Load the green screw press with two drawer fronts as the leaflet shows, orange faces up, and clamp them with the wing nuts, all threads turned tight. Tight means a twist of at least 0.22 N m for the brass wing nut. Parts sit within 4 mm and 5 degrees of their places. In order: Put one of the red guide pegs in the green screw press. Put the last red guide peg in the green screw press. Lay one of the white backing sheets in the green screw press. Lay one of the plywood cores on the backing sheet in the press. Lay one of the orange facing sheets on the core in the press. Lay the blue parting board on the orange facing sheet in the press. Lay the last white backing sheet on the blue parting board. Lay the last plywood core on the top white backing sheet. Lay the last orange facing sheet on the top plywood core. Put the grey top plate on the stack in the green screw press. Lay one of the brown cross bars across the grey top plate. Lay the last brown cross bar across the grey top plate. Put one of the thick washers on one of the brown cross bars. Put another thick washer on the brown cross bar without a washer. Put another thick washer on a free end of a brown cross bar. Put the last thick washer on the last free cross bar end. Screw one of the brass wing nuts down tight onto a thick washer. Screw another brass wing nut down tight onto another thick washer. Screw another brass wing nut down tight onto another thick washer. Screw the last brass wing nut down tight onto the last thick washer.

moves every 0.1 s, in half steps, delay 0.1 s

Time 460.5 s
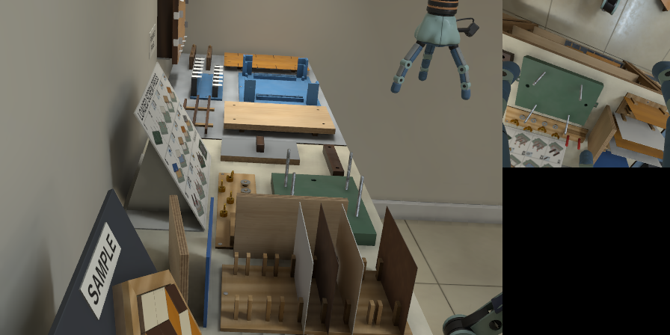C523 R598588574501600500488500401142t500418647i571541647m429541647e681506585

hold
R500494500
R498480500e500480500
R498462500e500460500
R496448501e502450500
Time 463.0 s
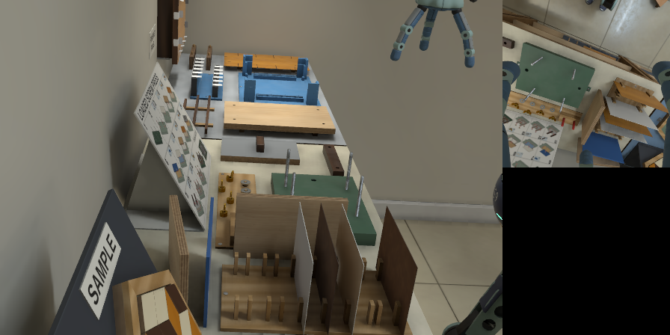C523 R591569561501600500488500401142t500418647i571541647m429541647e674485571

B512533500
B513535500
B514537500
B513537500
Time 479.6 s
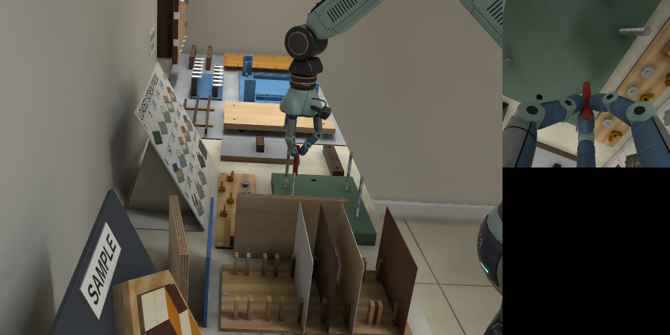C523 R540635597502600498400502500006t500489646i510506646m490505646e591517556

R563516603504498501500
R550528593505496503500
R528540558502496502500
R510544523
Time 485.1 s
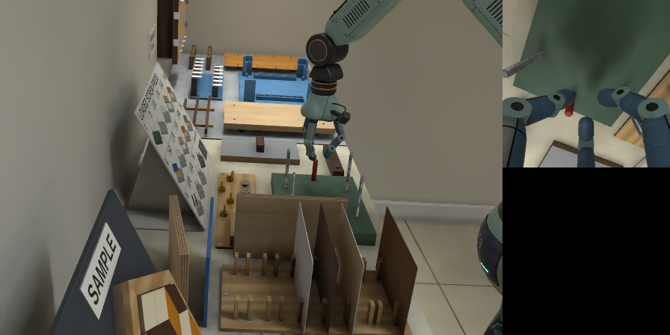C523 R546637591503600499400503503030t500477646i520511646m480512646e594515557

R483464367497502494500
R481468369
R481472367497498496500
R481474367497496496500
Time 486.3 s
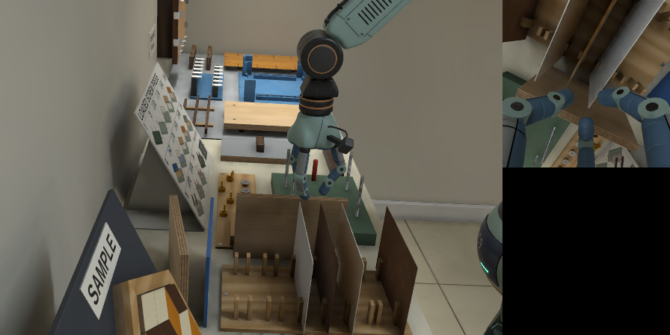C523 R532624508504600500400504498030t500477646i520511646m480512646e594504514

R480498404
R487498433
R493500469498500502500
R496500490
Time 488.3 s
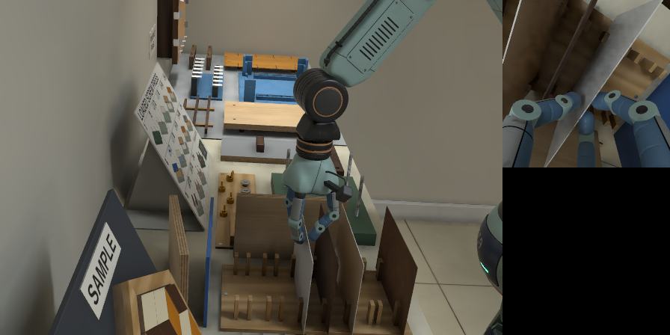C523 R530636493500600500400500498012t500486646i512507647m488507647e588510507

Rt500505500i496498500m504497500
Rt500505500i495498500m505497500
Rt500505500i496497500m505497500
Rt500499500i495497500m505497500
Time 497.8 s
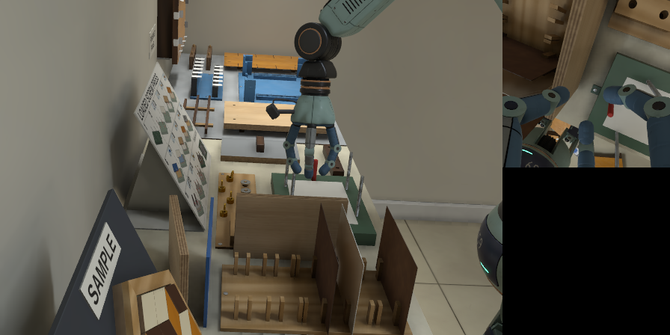C523 R533626538503599484511516598042t500471647i525515647m475514646e593506530

R466498455525480506500
R482500475515488504500
hold
hold
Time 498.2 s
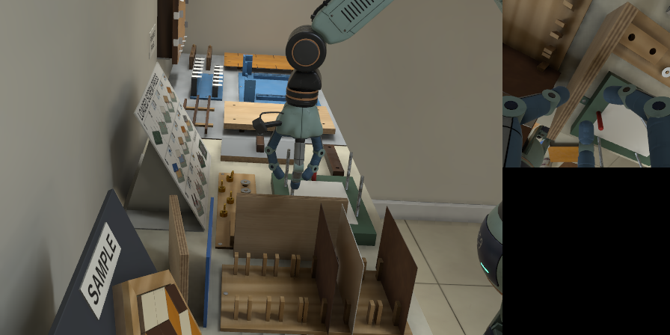C523 R527626531501600500498500600042t500471647i525515647m475514646e592506524

R500500502
R500504500
R502524500498500500500
R502546500
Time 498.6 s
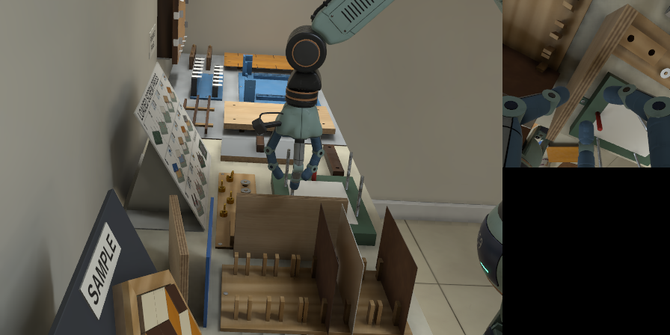C523 R527627531501600500498500600042t500471647i525515647m475514646e591507524

R500554500
R500548500
R502528500
R502510500
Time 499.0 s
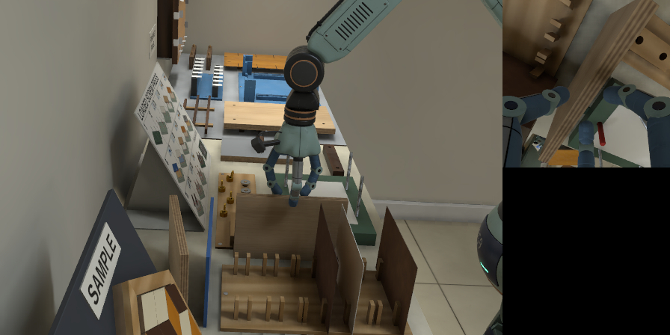C523 R527638531501600499498501600042t500471647i525515647m475514646e586511525

hold
hold
Rt500512500i490494500m510494500
R500502500
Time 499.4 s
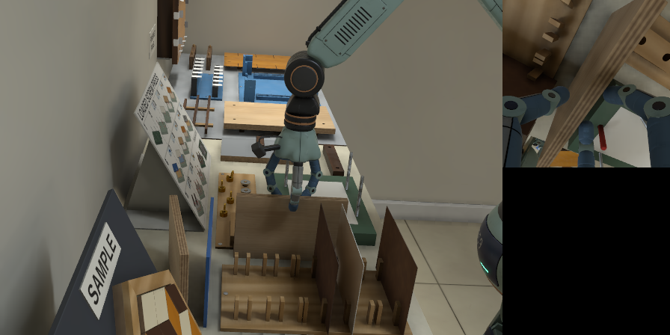C523 R527638531501600499498501600042t500471647i525515647m475514646e586511525

Rt500513500i489494500m510494500
Rt500502499i496498499m503498499
Rt500508496i491494495m509494495
Rt500518490i480487486m520487486
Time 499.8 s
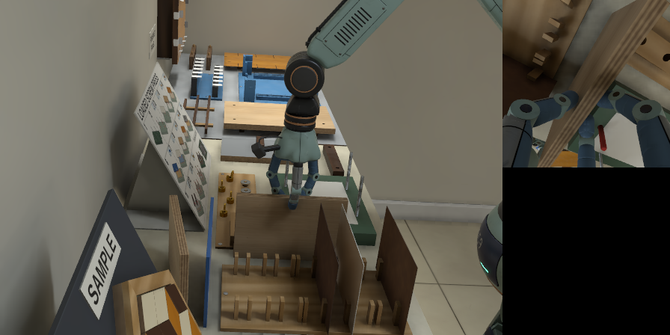C523 R527638531501600499498501600021t500481647i516510647m484510647e586512525

Rt500527484i472482478m529482478
Rt500526484i478483482m522484482
R500496500t500528483i485484487m516484487
R500490500i486483487m514483487
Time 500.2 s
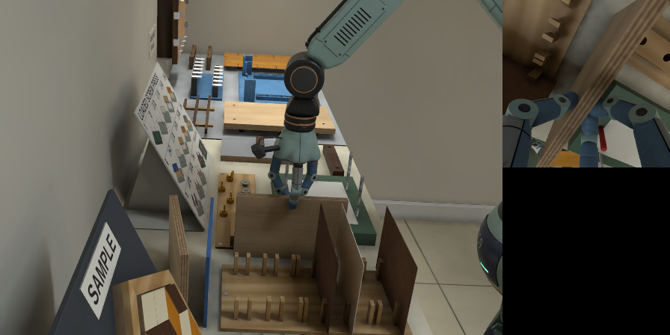C523 R527638531501600499498501600008t500483646i506508642m494508642e586512525

R500470500i486482487m514482487
R500452502498502500500t500526484i480484483m519484483
R508448513486510500500
R519458527473516498500
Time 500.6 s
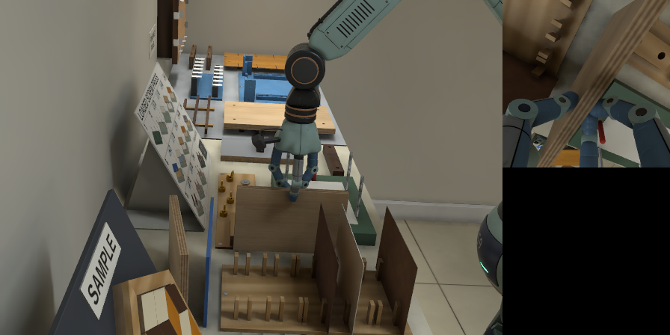C523 R527631531500600498499502600008t500483646i506508642m494508642e590508526

R529470544465522498500
R538476557459528498500
R544480562456532501500
R549482567454534503500
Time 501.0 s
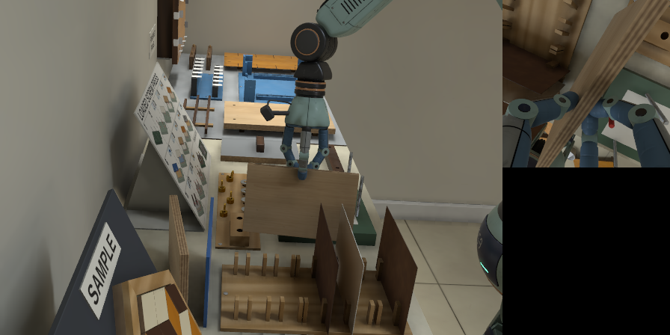C523 R534625540498596471518529594008t500483646i505508642m494508642e596506538

R552486569453536508500
R551488567452540514500
R555490566453542520500
R555490566455544525500
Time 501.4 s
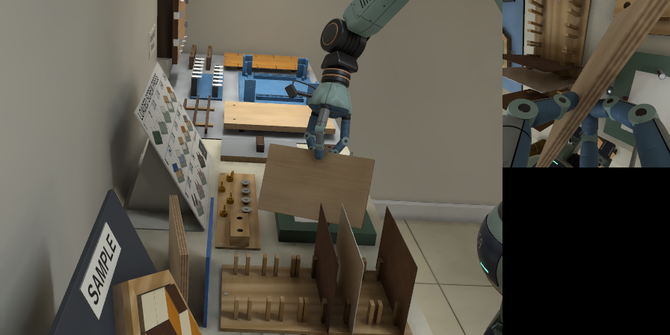C523 R544621554478579442538562569008t500483646i505508642m495508642e603507555

R552492560460546531500
R549496555465550532500
R544500548469552531500
R539506542473554531500
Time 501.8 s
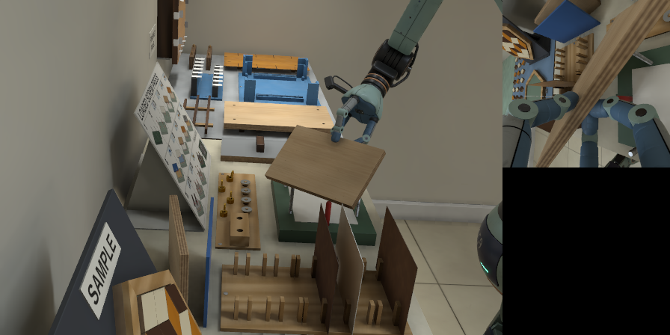C523 R555619568436548440538588529008t500483646i505508642m495508642e613511570

R537510539480556528500
R534510537488556524500
R536510537493556521500
R536510537497556517500
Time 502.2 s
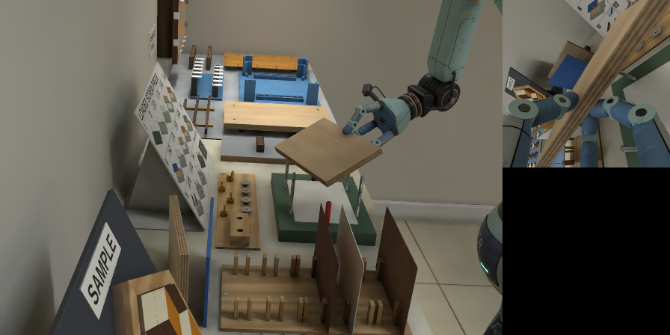C523 R561620576411530466529595507008t500483646i505508642m495508642e620517581

R531508531502548512500
R524504524505536507500
R512502514503520504500
hold
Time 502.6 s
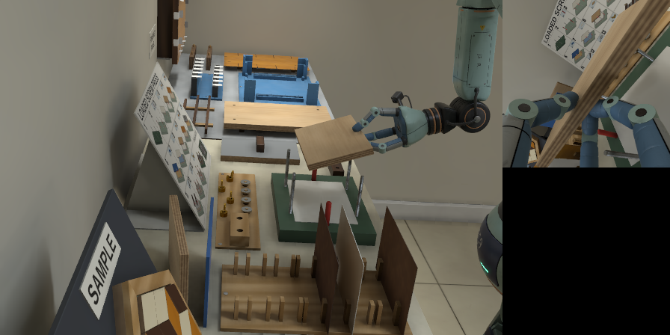C523 R567622583403523497523597500008t500483646i505508642m495508642e623520585

R500500500500500502500
hold
hold
R492520499499498496500
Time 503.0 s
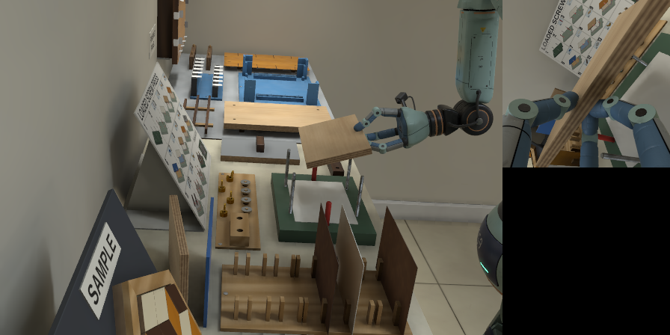C523 R568622584403523498523597500008t500483646i505508642m495508642e623521586

R484542499500498488500
R482554499500498486500
R484556501500498488500
R490560500500498490500
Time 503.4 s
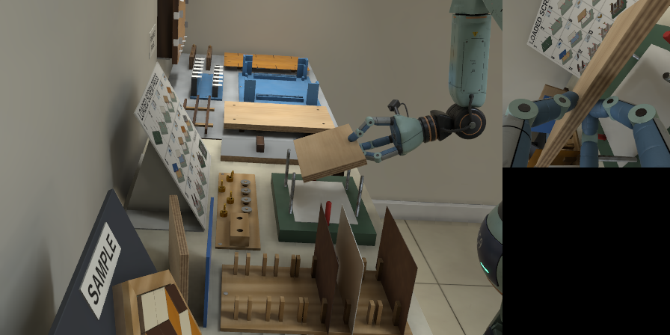C523 R564631583405531496531595500008t500483646i505508642m495508642e617526588

R496560499501500492500
R500558498501500494500
R500554500501500496500
R502546500
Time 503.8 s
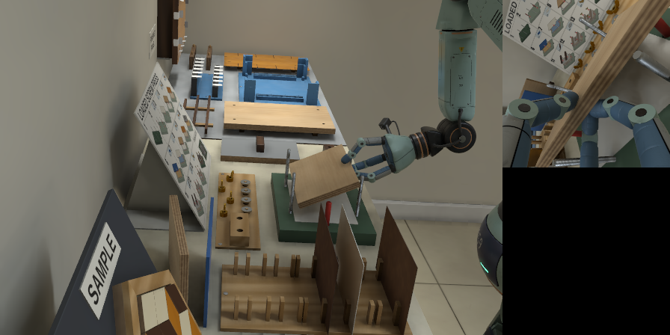C523 R563644583407537496537593501008t500483646i505508642m495508642e613536592

R502536500500500498500
R504532499
R504532499t500526485
R504534499
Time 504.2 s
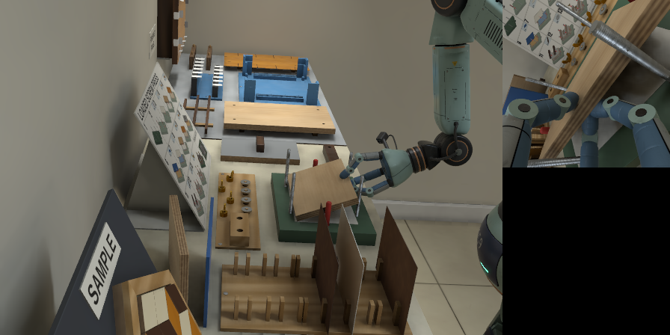C523 R564653583407538495538593501008t500484645i505509642m495508642e612544596

R504530499t500525486
R502518500
hold
hold
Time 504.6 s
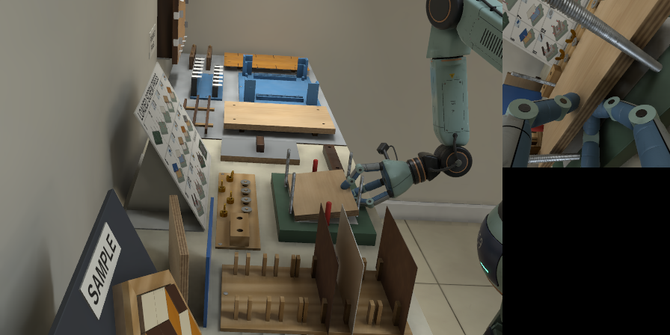C523 R565657583407537496537593501010t500485645i505510643m495510643e612549598

R504502499i481482482m519482482
R508500501t500517491i487486489m513486489
R518496501t500504498i501494499m499494499
R526494500t500495501i512500503m488500503
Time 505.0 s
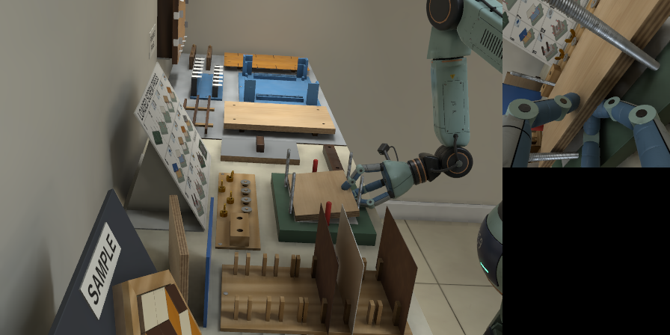C523 R565657583407537496537593501010t500484645i506510643m494510643e613549598

R536492500t500494501i514501503m487503503
R536492500t500495501i514503503m486503503
R518496501t500497501i509502502m492501502
Ri502500500m498499500
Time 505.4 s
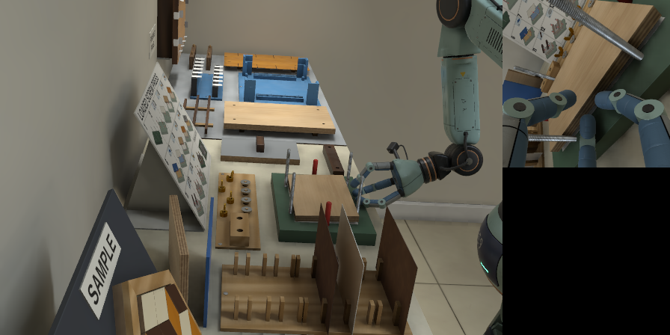C523 R572656583407538496538593501030t500477647i520512647m480512647e620548600

R498500500t500501500i499499500m501499500
hold
R502496500
R512476502t500506498i493496497m507496497
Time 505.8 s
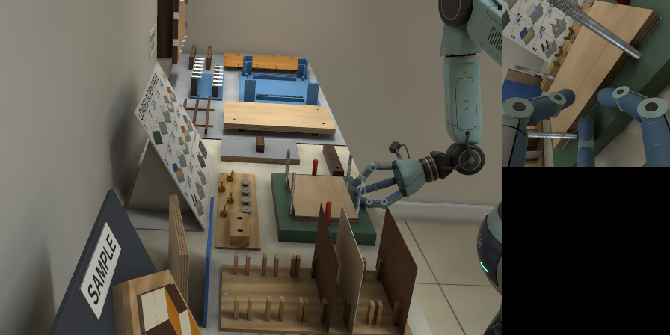C523 R572656583408538496538593501029t500478647i520511647m481511647e620547600

R523456502502496500500t500501500i499500500m501500500
R519444495506480497500t500507497i492495496m508495496
R510440484512462496500t500499501i502501501m498501501
R501438469520448497500i501501501m499501501
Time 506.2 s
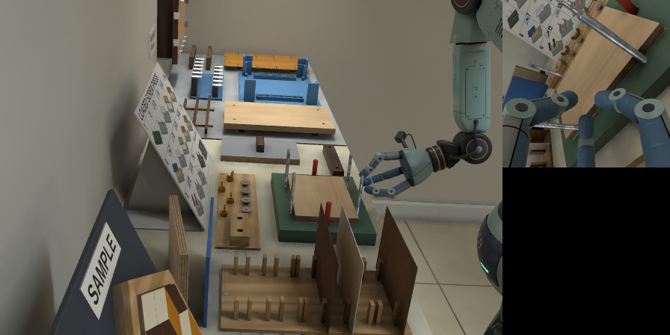C523 R576646582409539488538592508018t500483645i515508645m486508645e626533596

R493438457524440496500
R483438444528432496500
R473444435530426495500
R464454427533418493500
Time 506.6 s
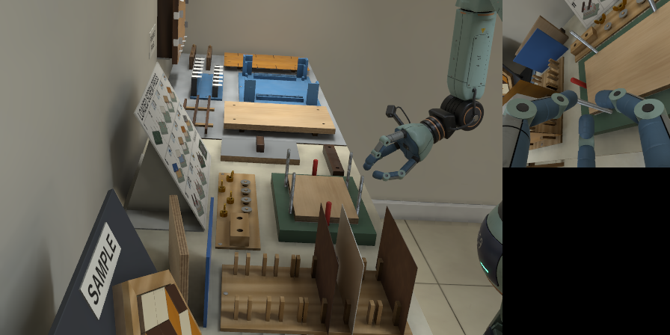C523 R574633571423547457530586541023t500481647i517510646m483510646e621517581

R456464418535412492500
R454474414536414494500
R453482410538416494500
R453486410538418498500
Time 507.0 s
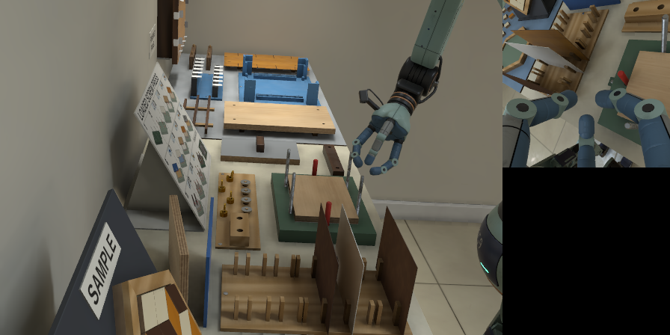C523 R566627553463566435496569572023t500481647i517510646m483510646e608506559

R453486410536420500500
R455488410537424504500
R455488408537424506500
R457490408536426510500
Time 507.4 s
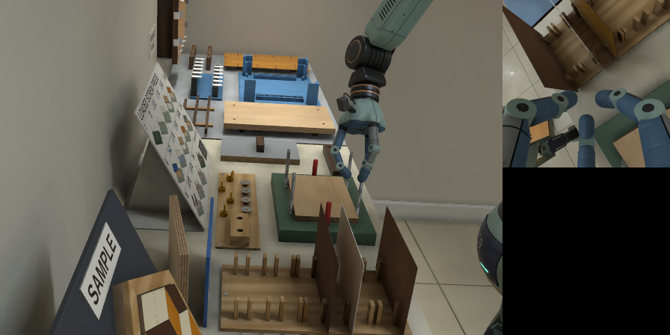C523 R556625531503586449445544571023t500481647i517510646m483510646e601502539

R454490404537426514500
R456494402535428517500
R455496396534426521500
R454498392532426523500
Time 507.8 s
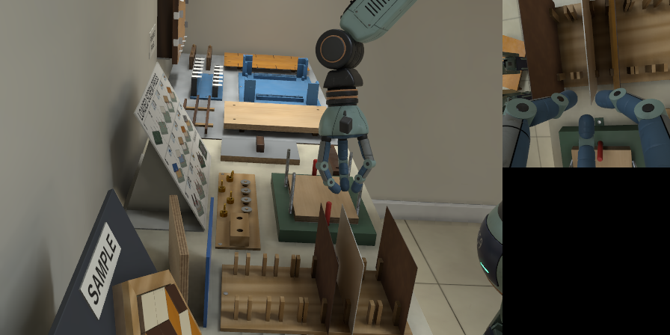C523 R547624511512597480409519537023t500481647i517510646m483510646e599500521

R459500397528432524500
R471502420520448521500
R481500446512466514500
R490500473505484507500
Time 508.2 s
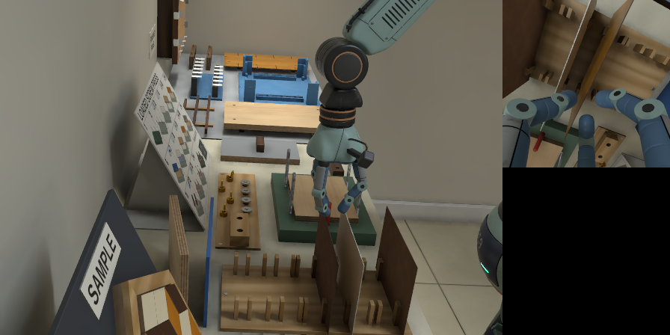C523 R540624495503600498400503502023t500481647i517510646m483510646e599501508

hold
hold
R500500502500500500500
hold
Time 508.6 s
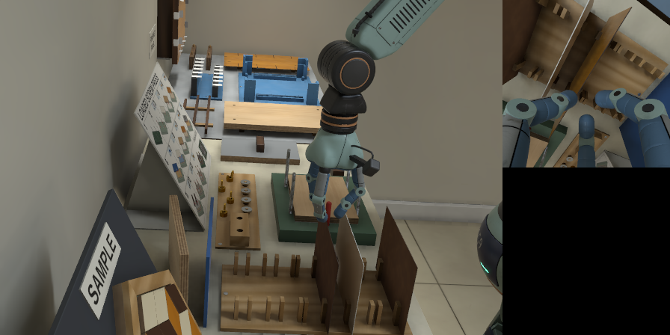C523 R539624493501600500400501498023t500481647i517510646m483510646e599501508

hold
R506526501
R510552500
R506556501500500498500
R502550502
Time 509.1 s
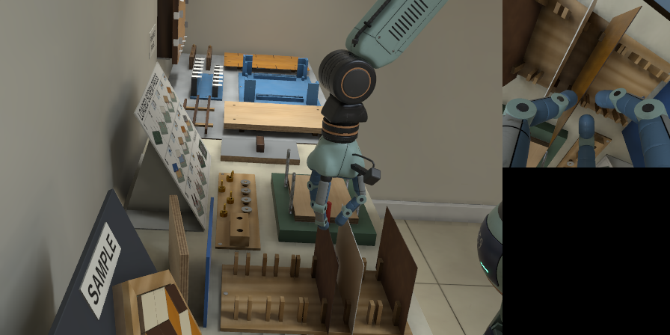C523 R540631493501600500400501498023t500481647i517510646m483510646e595504507

R502530500
R502510500
hold
hold
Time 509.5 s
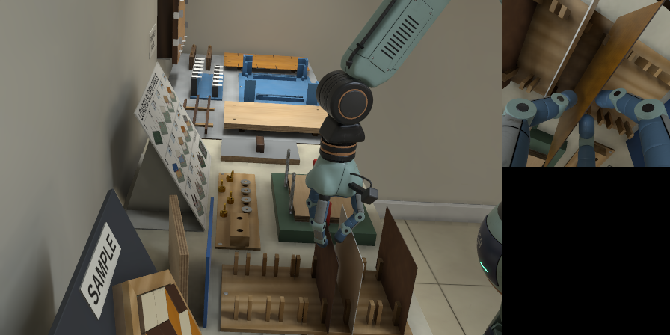C523 R541636493502600500400502498023t500481647i517510646m483510646e593506506

Rt500505500i496498500m503498500
R500502500
Rt500506500i496498500m504498500
Rt500506500i496497500m504498500
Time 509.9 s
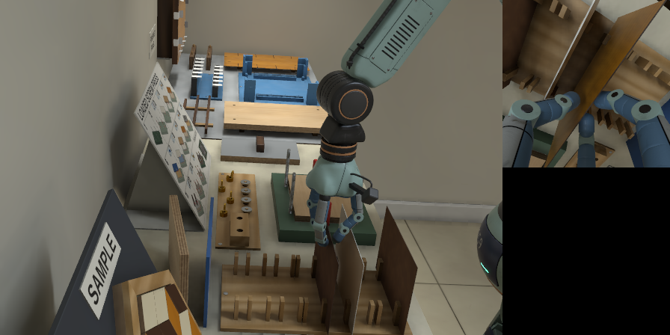C523 R541637493502600500400502498016t500485647i514508646m486509646e592506506

Rt500505500i496497500m504498500
Rt500506500i496497500m504497500
Rt500506500i496497500m504497500
Rt500506500i495497500m504497500
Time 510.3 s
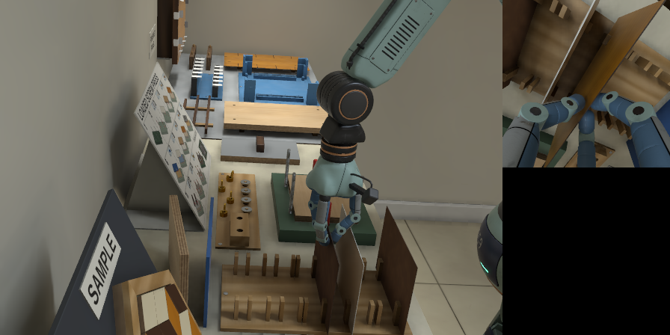C523 R541637493501600500400501498005t500492648i510506647m490506647e592506506

Rt500500499i495497500m500499500
Ri494496499
Rt500507497i494496496m506496497
Rt500514494i488492491m514492492
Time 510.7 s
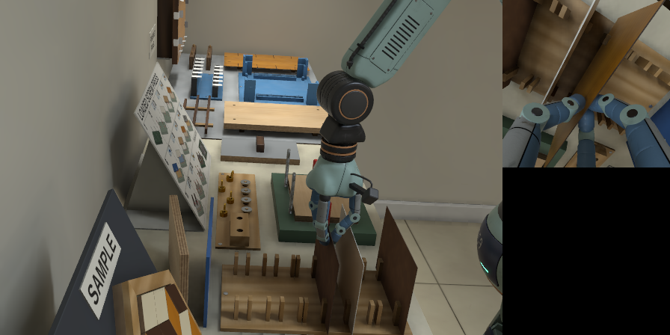C523 R541637493501600500400501498003t500491647i507505648m491505647e592506506

R500498500t500520490i482488485m520488487
R500490500t500519489i481487484m519488486
R500468500i482487485
R500446500m517488487
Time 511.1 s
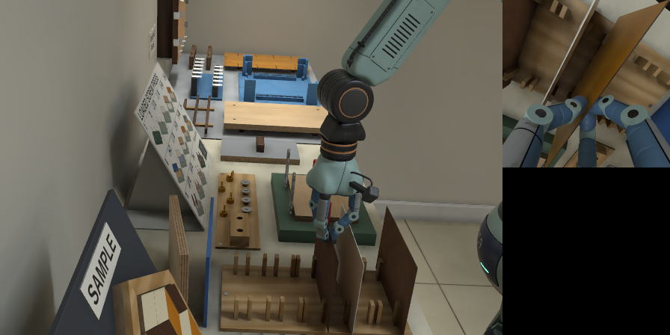C523 R541634493502600500400502498000t500494647i505505646m494505646e594505507

R500432500i483487486
R500424500
R500422502498502500500
R499422508496508501500
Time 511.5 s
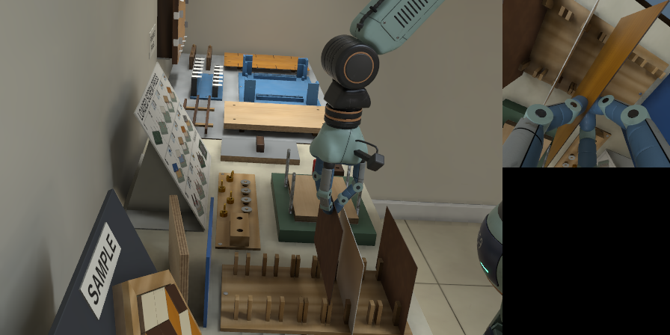C523 R541618493501600499400501498000t500494647i505505646m494505646e604498509

R497420543488530500500
R495422582477554498500
R499430609469570495500
R506442623466580491500
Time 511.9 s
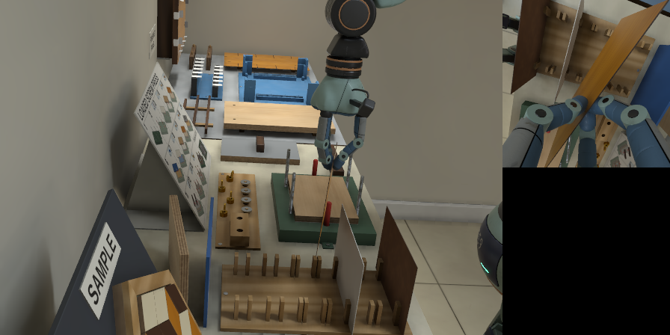C523 R540601508499599484405505532000t500494647i505505646m494505646e614493518

R515462615459584486500
R522478600453584483500
R526498585446580482500
R529512576440578481500
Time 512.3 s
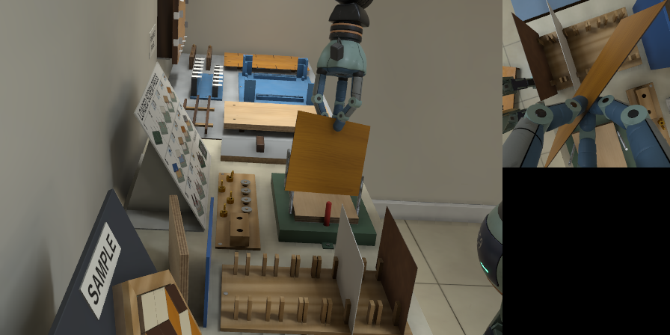C523 R544596529491588453443534575000t500494647i505505646m494505646e616492530

R530526574439576484500
R532536574437574488500
R534546575436576494500
R535550577439576498500
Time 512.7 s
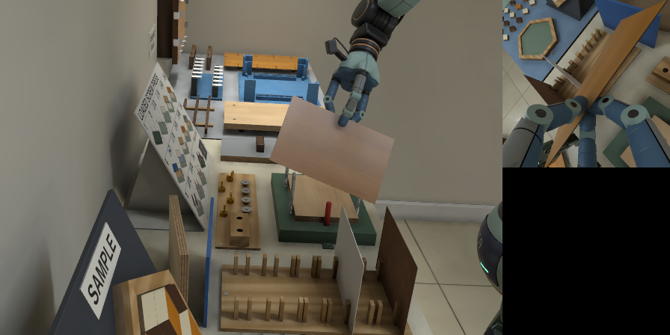C523 R550602544463560429491574567000t500494647i505505646m494505646e613498548

R535554581444578503500
R538556585448580506500
R540554585457580507500
R542554584463580508500
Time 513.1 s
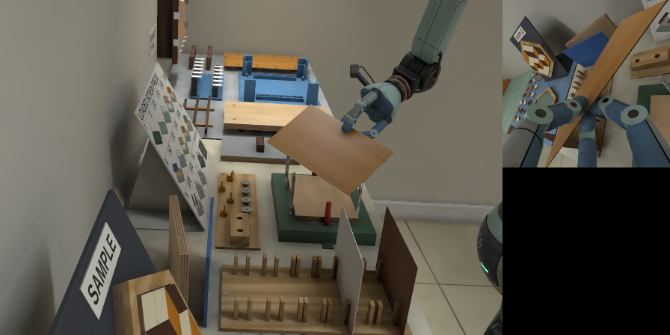C523 R557613563422532447518594529000t500494647i505505646m494505646e615510571

R541550580473576506500
R543550580481574505500
R537540565490558502500
R525528545496540499500
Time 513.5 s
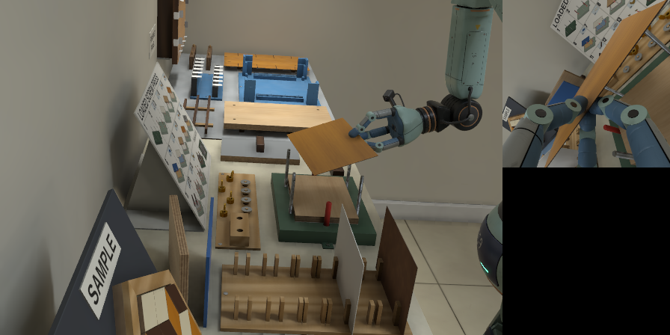C523 R566623582403523492523597502000t500494647i505505646m494505646e621522586

R512514522498522500500
R503504506
hold
hold
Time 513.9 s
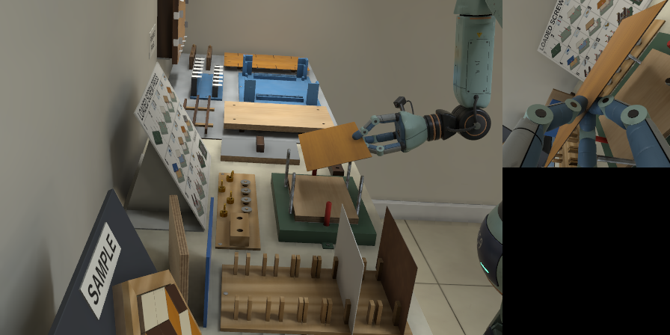C523 R567624584403522498522597500000t500494647i505505646m494505646e622524588

R486520498500498490500
R475544498499498480500
R477556498499500480500
R486562498501500484500
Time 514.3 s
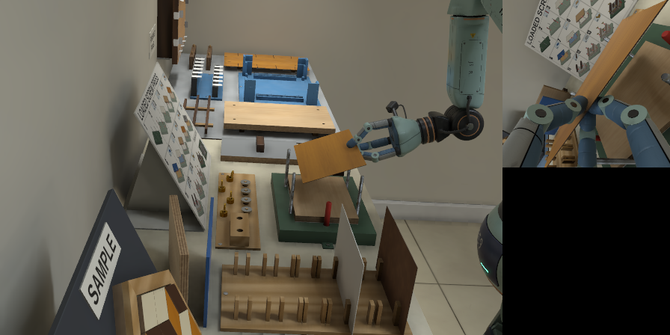C523 R563633584406533497533595500000t500494647i505505646m494505646e617525587

R494562499500500488500
R498560500501500492500
R502552500
R504540499500500498500
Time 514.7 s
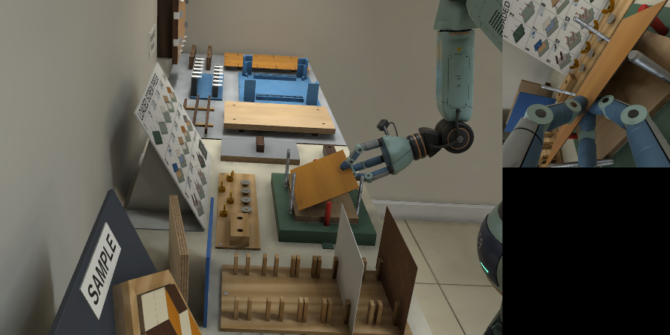C523 R563646584408538497538592501000t500494647i505505646m494505646e612535591

R506534499
R506536499
R504536499
R504532499
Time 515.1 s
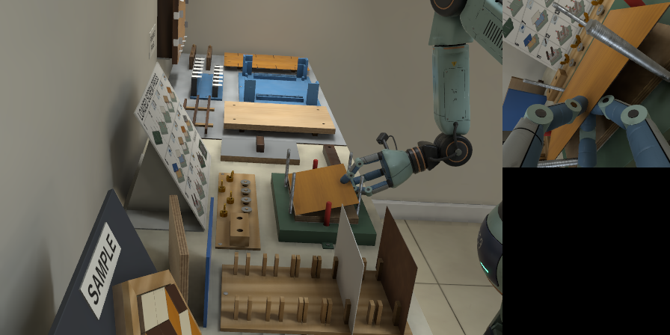C523 R564654584408539497539592500000t500494647i505506646m494506646e612543595

R504520499
hold
R500500500
R498500500500500498500
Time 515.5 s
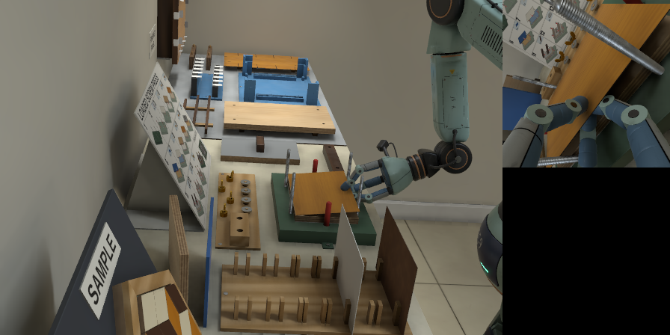C523 R564656584408539497539592500000t500494647i505506646m494506646e612546596

hold
R500500500t500517490i482487486
R504500501t500511493i488490490m512490491
R508498501t500500498i499496497m501496498
